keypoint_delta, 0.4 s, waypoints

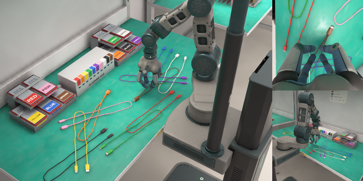R 61 1135 1405, 0 100 0, -50 0 87, 25, tips 0 -22 158, 22 0 158, 0 22 158, -22 0 157. Base. Camera 1201, 0 64 77, 100 0 0

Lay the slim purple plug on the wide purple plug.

R554501532517500524487500475t500500500i501500500m500500500r499500500 B500500500
